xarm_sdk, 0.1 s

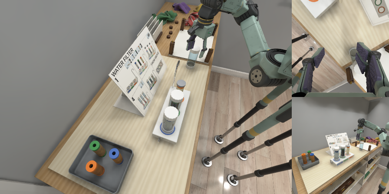R 572 97 226, 0 1 -100, 95 -33 0, 72. Base. Camera 361 744 685, 39 -44 -81, -77 -64 -2
arm.set_servo_cartesian([571.5, 96.8, 226.2, -180.0, -0.3, 71.0])
arm.set_gripper_position(511)
base.move(0.0, 0.0, 0.0)

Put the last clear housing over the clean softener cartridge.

arm.set_servo_cartesian([592.3, 45.8, 217.2, -180.2, 0.1, 89.0])
base.move(0.0, 0.1, 0.0)
